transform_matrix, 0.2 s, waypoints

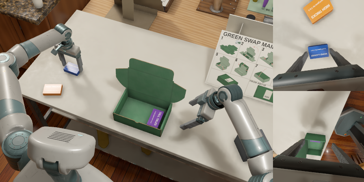R 606 -141 182, -8 49 -87, -99 -15 0, 121. L 650 572 30, 0 0 -100, -12 99 0, 98. Base. Camera -70 -306 1299, 49 31 -82, 52 -85 -1
right matrix: 0.124 -0.989 -0.076 0.606 -0.859 -0.146 0.491 -0.141 -0.497 0.005 -0.868 0.182; gripper: 0.121
left matrix: -0.992 -0.123 -0.001 0.650 -0.123 0.992 0.003 0.572 0.000 0.003 -1.000 0.030; gripper: 0.098
base: 0.000 0.000 0.000

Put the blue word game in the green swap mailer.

right matrix: 0.124 -0.989 -0.076 0.606 -0.859 -0.146 0.491 -0.141 -0.497 0.004 -0.868 0.182
left matrix: -0.993 -0.122 0.002 0.650 -0.122 0.993 0.001 0.572 -0.002 0.001 -1.000 0.015; gripper: 0.096
